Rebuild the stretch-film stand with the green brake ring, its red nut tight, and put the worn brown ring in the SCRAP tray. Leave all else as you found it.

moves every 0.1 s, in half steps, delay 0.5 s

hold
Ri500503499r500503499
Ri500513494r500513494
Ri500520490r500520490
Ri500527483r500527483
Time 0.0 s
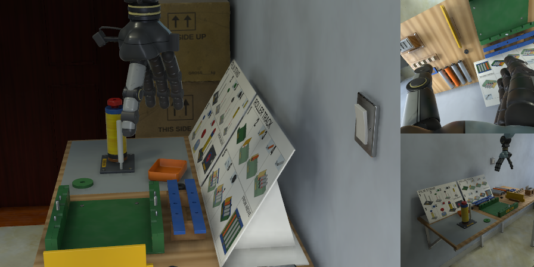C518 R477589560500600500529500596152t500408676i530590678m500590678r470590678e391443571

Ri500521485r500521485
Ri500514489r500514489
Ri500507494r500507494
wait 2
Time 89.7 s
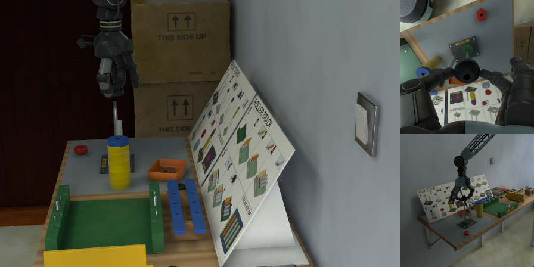C518 R437622722500600499525501597054t500460665i530600674m500537667r470600674e360485667

R499534498
R500534500
R499530498501500497500i500502499r500502499e497522511
R497524499500500493500
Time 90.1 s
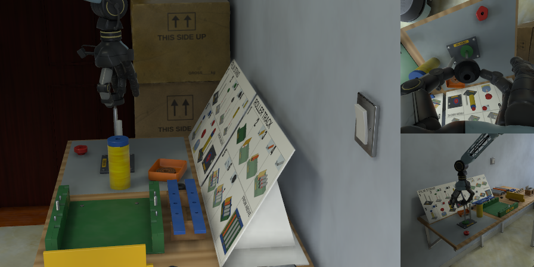C518 R437629722500600500524500597054t500460665i530601673m500537667r470601674e362490668

R496522500497500483500
R497524499493500474500
R496528500492500467500t500502499
R495528499491500466500
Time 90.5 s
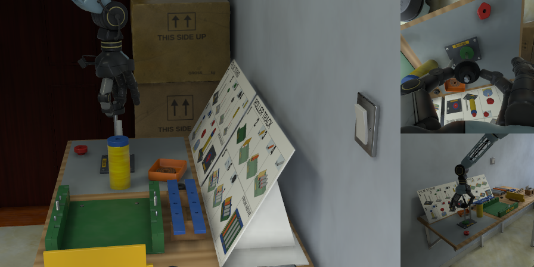C518 R437637722500600500524500597054t500460665i530603672m500537667r470603672e364495668

R496528498490500464500
R496528498491500461500m500497499
R496526500491498466500
R496522500492498472500
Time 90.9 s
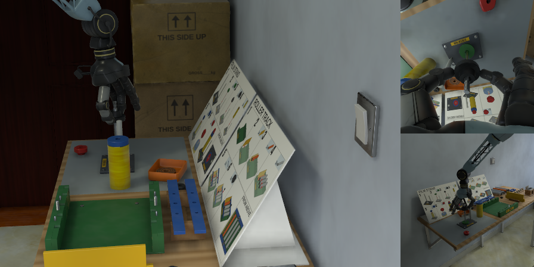C518 R437643722514599497524500597053t500460664i530604672m500537667r470604671e357498673

R497520499497500479500
R497526499498500485500
R499546498
R500562500498500497500
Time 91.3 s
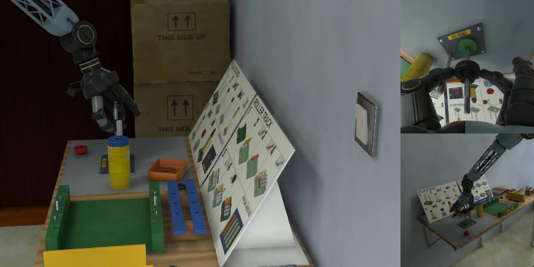C518 R437649721538592491524500597053t500461664i530604672m500537667r470605671e338506684

R501564497
R499550498
R499534498
R500522500m500498499e500524500
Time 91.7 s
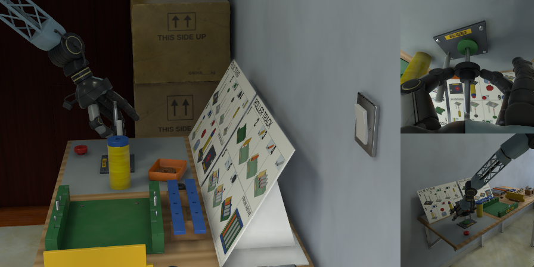C518 R437655721549586488524499597053t500461664i530604672m500537667r470605671e326518688

R500512500t500501500m500499500e496516500
R498504501t500500501m500500501
R500500500t500499502m500501502
Rt500500501m500501502
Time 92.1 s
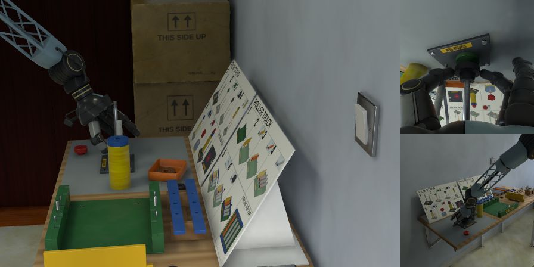C518 R437666721550586487524500597053t500461664i530604672m500537667r470605671e326529689

Rt500500502m500501503
Rt500499502
hold
Rt500498502i500509494m500501500r500509494
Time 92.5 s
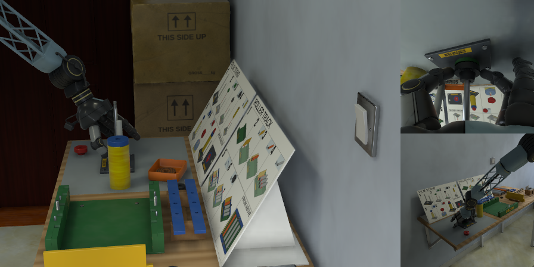C518 R437670721550586488524500597054t500460664i530604672m500538667r470605671e326533689

R493488500t500498501i500514490r500514491
R483470503i500514490r500514490
R480448505501502502500t500497503i500510492m500503503r500511492
R483432503501506506500i500507495r500507494
R493416500503512512500t500499502i500505496
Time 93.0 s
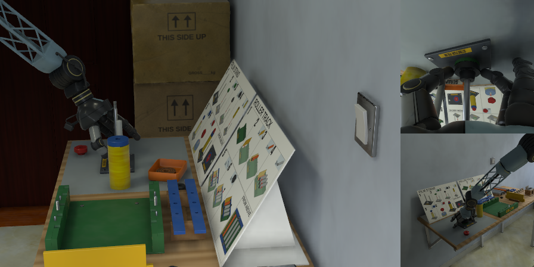C518 R437670721550586488524500597058t500458668i530605671m500540671r470605671e326533689

R501404495503516517500t500500501r500502498
R510398489505520520500e545406478
R519398481509522523500i500501499r500501499e554408470
R526412473509524523500e564418463
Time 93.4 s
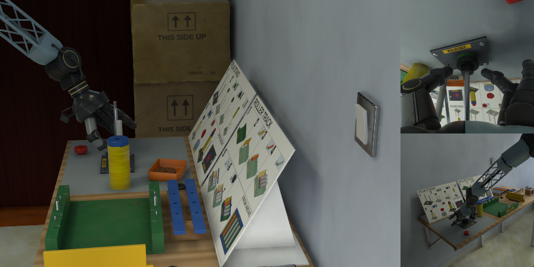C518 R433662722549586488525499597064t500455670i530620660m500542672r470621660e323527689

R536434462508522521500e572436461
R546460449508520521500e578456460
R551488434509520518500
R545506417510520517500
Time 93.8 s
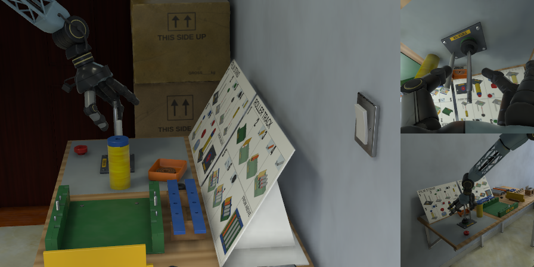C518 R434642721537592486536499593066t500454672i530624657m500543673r470624657e329508686

R528514404511520519500
R513514398513518518500
R500514400512518516500e563460446
R492512414510516513500e548466452
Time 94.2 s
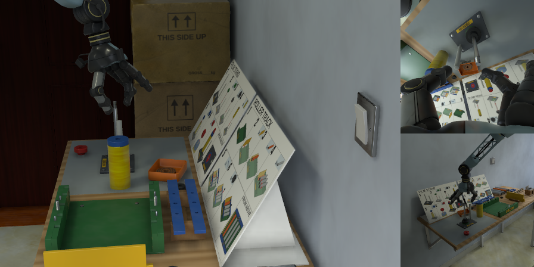C518 R442630712521597488550499587066t500454672i530624657m500543673r470624657e343493679

R487510433509512511500e539472460
R490504452507508508500e528478469
R494502466503506505500e518488480
R494502483500504504500
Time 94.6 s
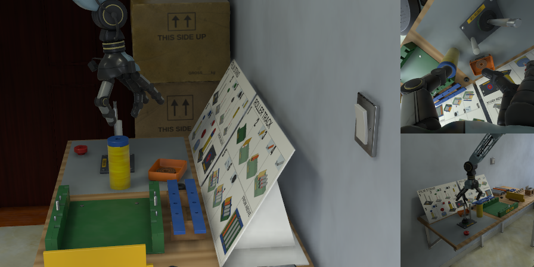C518 R447633692508600494562499579066t500454672i530624657m500543673r470624657e359486668

R497502490
hold
hold
hold
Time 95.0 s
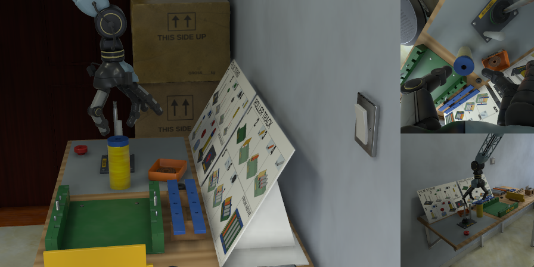C518 R444634679502600500568499573066t500454672i530624657m500543673r470624657e368480659

R502518496500502500500
R503536493
R504552495
R502556499
R499556498
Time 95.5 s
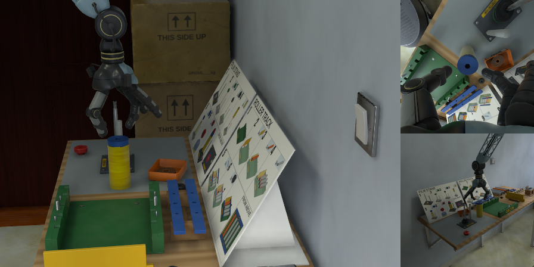C518 R444635677500600500569500572066t500454672i530624657m500543673r470624657e369479658

R500548500502500499500
R500534500
R499522498t500502497m500498497
R499512498t500505492m500495492e500510504
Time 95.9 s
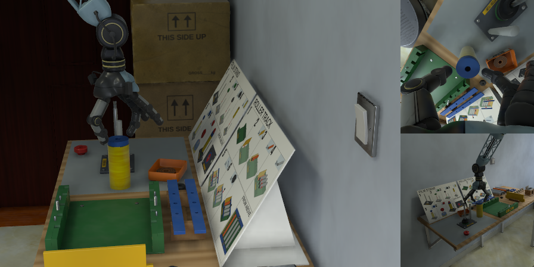C518 R444640677500600500570500572066t500454672i530624657m500543673r470624657e372484658

R500506500t500505492
Rt500504493m500501500
hold
R499500498t500501497
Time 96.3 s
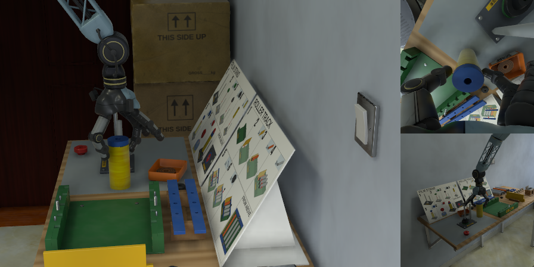C518 R444651677500600500570500572066t500454672i530624657m500543673r470624657e375491659

Rt500501503i500500501m500493497r500499501
Rt500504505i500495504m500483494r500494505
Rt500511503i500493506m500476491r500493506
R500494500t500514499i500492506m500478492r500492506
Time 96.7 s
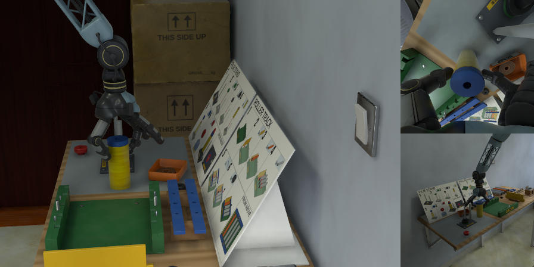C518 R444654677500600500570500572057t500460664i530624657m500540667r470624657e376493659

R500490500t500515495i500492506m500480491r500492506
R500474500t500516493i500492506r500492506
R499452498500498500500i500492505r500492505
R500428500500494500500i500492505m500480492r500492505
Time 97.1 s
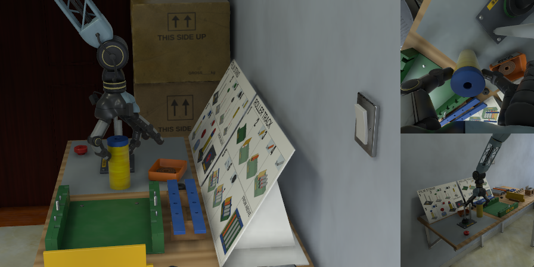C518 R444654677500600500570500572053t500461664i530623658m500537668r470623658e376493659

R498412501500488500500t500514495i500492505r500492505
R500396507500484500500i500492505r500492505e469430488
R497390511500480500500t500513495i500492504r500492504e463430489
R494392525498478501500i500492504m500479493r500493503
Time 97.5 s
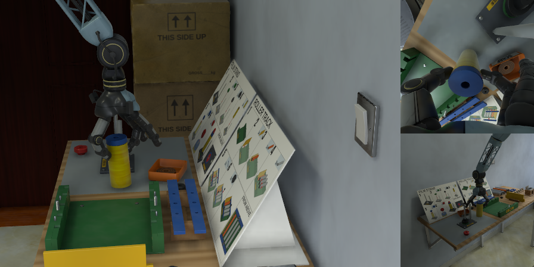C518 R444653677500600500570500572051t500461666i530615665m500536667r470614665e375491659

R492396537498478501500i500494503r500494502
R491406555498478501500
R489418570498476501500
R485438588500478500500e469496519
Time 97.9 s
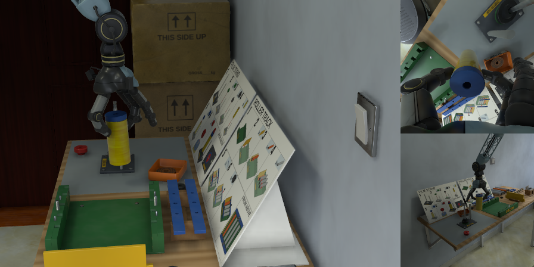C518 R444634677500600501564499577051t500463665i530604672m500537666r470603672e370477656

R484456598500480500500e473510525
R482470602500480500500e479524531
R483478599500482500500
R483486585501484502500t500514494i500499500m500480494r500500501
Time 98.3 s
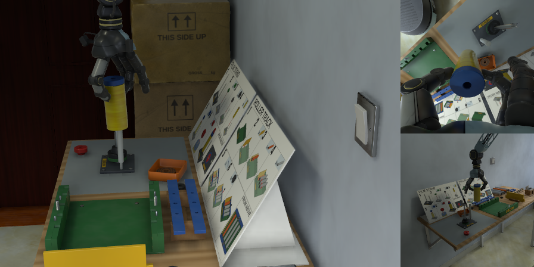C518 R443612685500600501550499587051t500463665i530596676m500537666r470595676e362465654

R490490565501486502500
R494498541502492499500
R496500524502496499500
R497502511
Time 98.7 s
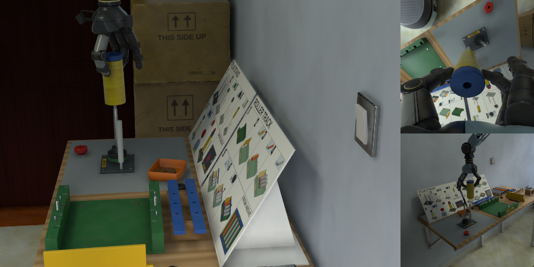C518 R440601705500600500535500594051t500463665i530595676m500537666r470595676e356466659

R499502503502498499500
R500500500
hold
hold
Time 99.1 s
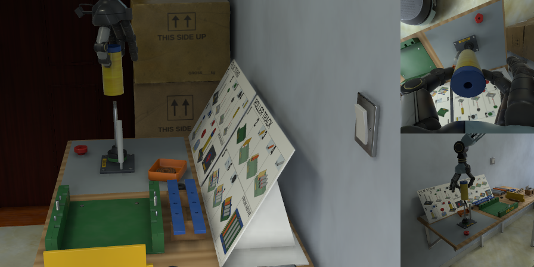C518 R437600719499600500526500596051t500463664i530594676m500538667r470595676e355471663

hold
R501518497498498501500
R502540496
R503564498
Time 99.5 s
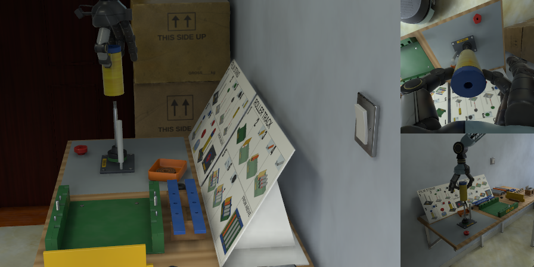C518 R437600722500600501525499597051t500463664i530594676m500538667r470595677e355472663

R503576498e515548517
R501586497e514556520
R499588498
R499578498
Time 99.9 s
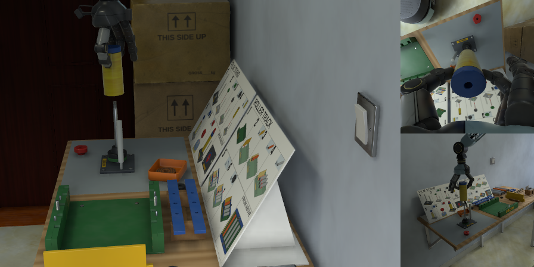C518 R437602722500600500524500597051t500463664i530594676m500538667r470595677e356473663

R501560497
R499546498
R497538499
R500534500
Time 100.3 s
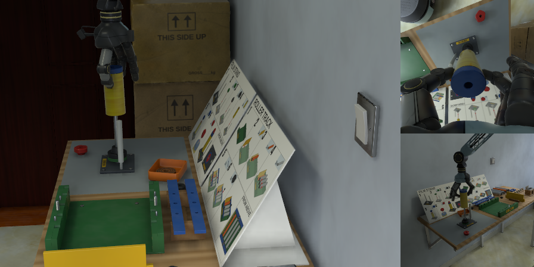C518 R437618721499600500524501597051t500463664i530594676m500538667r470595677e359483667

R502536499
R499536498
R499532498e504526507
R499526498e500522507
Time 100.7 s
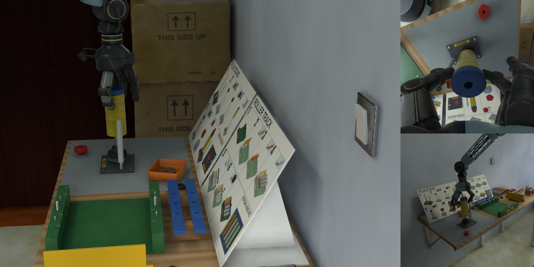C518 R437632721500600500524501597051t500463664i530594676m500538667r470595677e363493668

R500518500500500500500t500510496m500484496
R499510498t500504499m500494499
R499504498t500500501m500500501
Rt500499502
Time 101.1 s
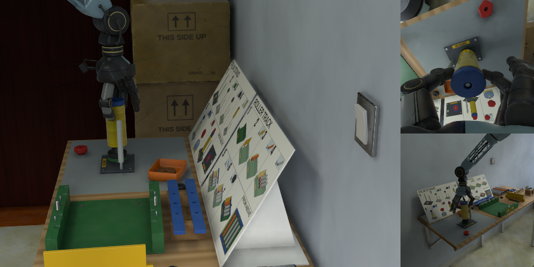C518 R437641721500600500524500597051t500463664i530594676m500538667r470595677e364498669

R500502500t500500501m500500502
Rt500500502m500500503
Rt500499503i500502499m500501504r500502499
R500496500t500500503m500501504
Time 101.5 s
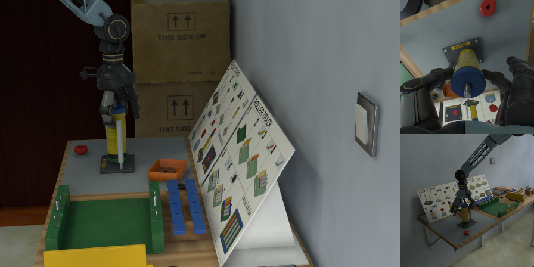C518 R437645721500600500524501597052t500463664i530594676m500538667r470595677e364502670

R500476500m500501502
R499452498m500499499
R499430498
R499422498t500499497i500529481m500501498r500529481
